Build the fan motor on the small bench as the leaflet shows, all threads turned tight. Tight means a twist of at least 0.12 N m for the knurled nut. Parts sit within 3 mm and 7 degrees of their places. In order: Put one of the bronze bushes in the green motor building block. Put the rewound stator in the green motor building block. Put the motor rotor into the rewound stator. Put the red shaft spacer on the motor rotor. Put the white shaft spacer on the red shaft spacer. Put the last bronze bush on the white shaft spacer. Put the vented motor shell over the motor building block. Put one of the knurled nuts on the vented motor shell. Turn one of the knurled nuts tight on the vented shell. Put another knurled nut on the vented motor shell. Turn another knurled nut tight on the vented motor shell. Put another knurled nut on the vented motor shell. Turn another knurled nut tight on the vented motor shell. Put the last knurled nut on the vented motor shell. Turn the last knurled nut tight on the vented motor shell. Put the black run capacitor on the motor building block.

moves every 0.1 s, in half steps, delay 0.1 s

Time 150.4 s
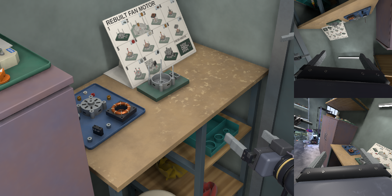C535 R604647510403507476475461588110e713636467 L553654424457507590413470461110e651665348

hold
R500496500 L500496500
R500490500e500490500 L500488500e500490500
R500478500e500476500 L500478500e500478500
R500466502e500464502 L500468502e500464500
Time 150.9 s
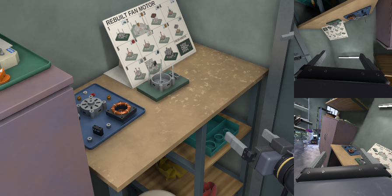C535 R604646510403507476475461588110e713635467 L553653424457507590413470461110e651664348

R500458502e500458500 L500458502e500458500
R498450502e500456500 L500448502e500452502
R498448500e500456500 L498446500e500452502
R500448500e500456500 L498448500e500452502
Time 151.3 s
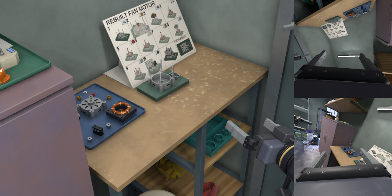C535 R604636510403507476475461588110e713627467 L553644424457507590413470461110e651656348

R500452500e500456498 L500454500e500456500
R500454502e500456500 L500456500e500456500
R500460502e500456500 L500460500e500458498
R500460500e500456500 L500458502e500458498
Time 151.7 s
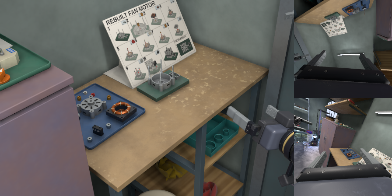C535 R604626510403507476475460588110e713618467 L553634424457507590413470461110e651647348

R500456500e500456500 L500456502e500456500
R500454500e500456500 L500454502e500456500
R500452502e500456500 L500454500e500454500
R498456502e500454500 L500456500e500456500
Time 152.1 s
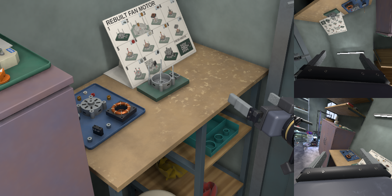C535 R604617510403507476475461588110e713609467 L553625424457507590413470461110e651638348

R498460502e500456500 L498458500e500458500
R500458500e500458500 L498456502e500456500
R500458500e500458500 L500458502e500458500
R500456500e500456500 L500456500e500456500
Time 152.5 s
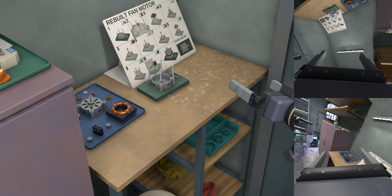C535 R604609510403507476475461588110e713600467 L553616424457507590413470461110e651629348

R500458502e500456500 L500458500e500458498
R500458502e500456500 L500458500e500458500
R498456500e500456500 L500456502e500456500
R498458500e500456500 L500460502e500456500
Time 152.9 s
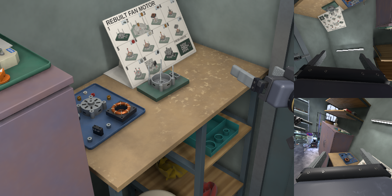C535 R604600510403507476475461588110e713591467 L553607424457507590413470461110e651620348

R500466500e500456502 L498468500e501460496
R500480502e500468502 L500480500e501472496
L500490500
hold
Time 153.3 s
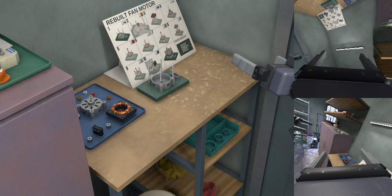C535 R604594510403507476475460588110e713582467 L553601424457507590413470461110e651612348

R500498500
hold
hold
hold
B503503494
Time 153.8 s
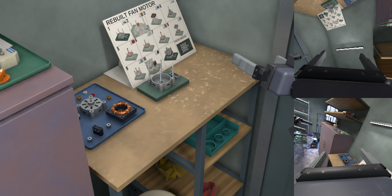C535 R604594510403507476475461588110e713582467 L553601424457507590413470461110e651612348

B510507482
B519513466
L491500503 B527519453
B533523441
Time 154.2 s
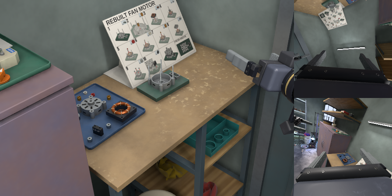C535 R605594513402507480479460589110e711582465 L549601429461507592411470465110e643612348

B538526432
B541528426
B545530421
B544529423
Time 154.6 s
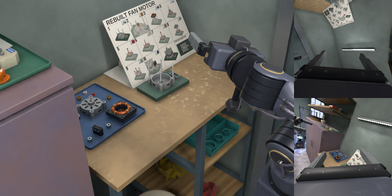C535 R602594523400507499496460592110e698582456 L532601451479507598406470482110e609611354

B542528426
B540526429
B534523439
B528519450
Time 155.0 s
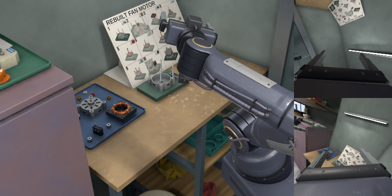C535 R602594536402507520516461591110e682582449 L518601481500507600405470502110e574611369

B521515462
B512509477
hold
hold
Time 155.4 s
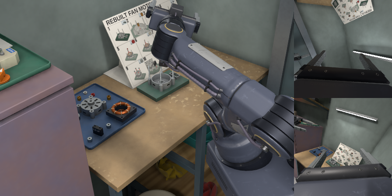C535 R603594543405507531526461588110e673582447 L513601498512507599406470513110e556611380

hold
hold
hold
hold
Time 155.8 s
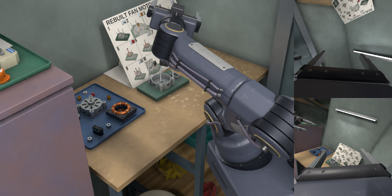C535 R604594542405507531526461588110e673582447 L514601497512507599406470514110e556611380

hold
L493510507497500506500
L486522514492500513460
L476538524487500520460
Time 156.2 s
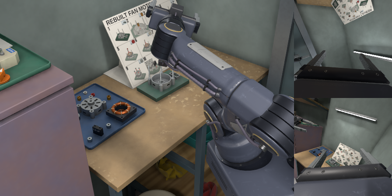C535 R604594542405507531526461588110e673582447 L513602498512509599406468514110e555611380

L469548531482500525460
L464556535479500529500
L460558536476502533460
L460560536476504533460
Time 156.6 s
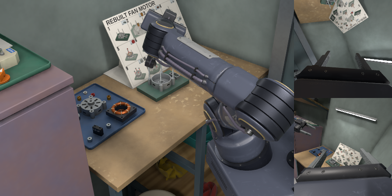C535 R604594542405507531526461588110e673582447 L507612504509523597414453519074e549605384

L462560536476504533460
L462558534479506531460
L462556532479508531460
L462556532477510529469
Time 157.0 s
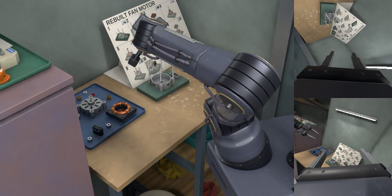C535 R604594542405507531526461588110e673582447 L499624511506540592427439531049e541596392

L462558532477510529500
L464556533477510529500
L462556532477512531500
L462554532477514529500
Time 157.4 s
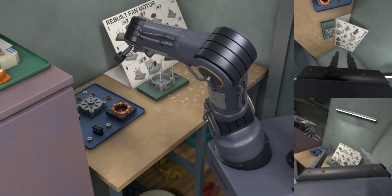C535 R604594542405507531526461588110e673582447 L491636518503555583444432547025e532588404

L464554533477516527500
L465554531478516525500
L463554530477518527500
L463554528478518525500
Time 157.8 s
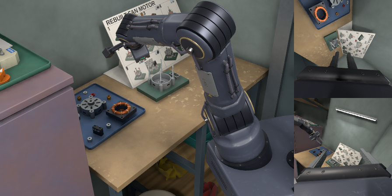C535 R604594542405507531526461588110e673582447 L483648525501568573464432564025e525581419

L465552529478520523500
L465554531476522522500
L465552529478522523500
L465552529478522523500
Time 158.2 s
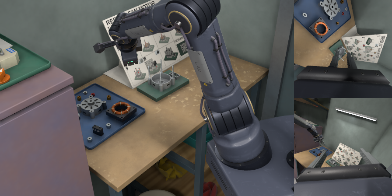C535 R604594542405507531526461588110e673582447 L476659531499579561486439578025e520577438

L465552529478524521500
L465550529477524519500
L465550529477524519500
L465550529479526519500
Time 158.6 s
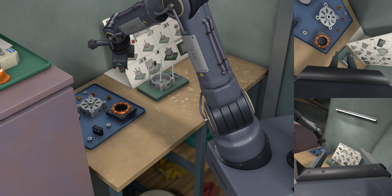C535 R604594543405507531526461588110e673582447 L468670537496588548508452588025e517577458

L465550527479528517500
L465548527479528515500
L465548527479528515500
L467548527479528515500
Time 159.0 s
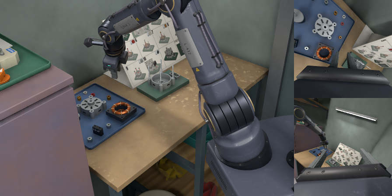C535 R604594543405507531526461588110e673582447 L461680543494593535530468590025e514583476

L465548527477528515500
L465548527478530513500
L465548527480530511500
L468544525482528509500
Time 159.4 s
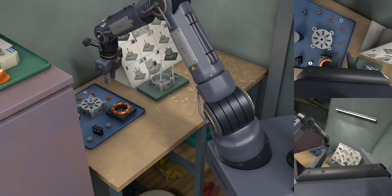C535 R604594543405507531526461588110e673582447 L454691549491597521551486585025e510592491

L470540523482528509500
L479530517485522508500
L486522512489516504500
L493510505
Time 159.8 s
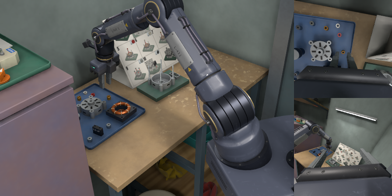C535 R604594543405507531526461588110e673582447 L448699554489599511566499575025e506602501

hold
hold
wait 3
L500494498
hold
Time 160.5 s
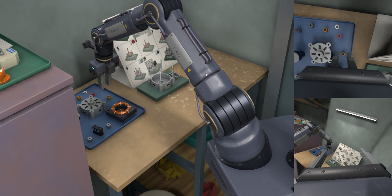C535 R604594543405507531526461588110e673582447 L447700554489599511567500574025e505604503

hold
L502498498
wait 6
L507510495500500502505
L511522494e509502509
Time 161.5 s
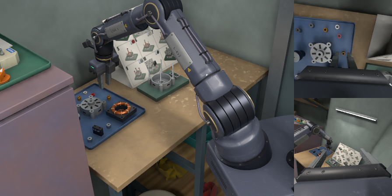C535 R604594543405507531526461588110e673582447 L447699554489599511567500574025e505604502

L513532494e506508513
L509534495
L505536497
L502534498
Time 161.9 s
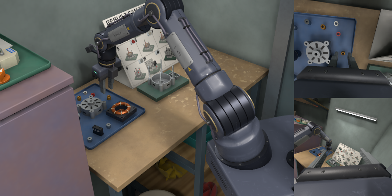C535 R604594543405507531526461588110e673582447 L449705554488599510567500574030e506605504

L502528498
L500520498
L500510498
hold
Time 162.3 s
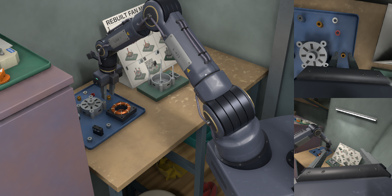C535 R604594543405507531526461588110e673582447 L449711553488599510567500574030e505608506

hold
L502496498500500500479
hold
hold
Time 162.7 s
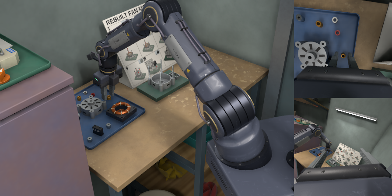C535 R604594543405507531526461588110e673582447 L450712553488599510567500574029e505608506

hold
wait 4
L502484500502504502500
L508468499505506505500
L532454501509514508500
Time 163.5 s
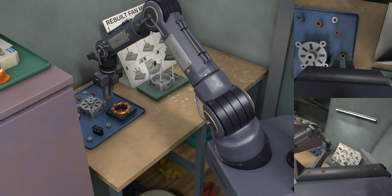C535 R604594543405507531526461588110e673582447 L450711553488599511568500574015e505607506

L557452501512522512500
L579454503514528514500
L591460503514530512500
L600464508511532510500
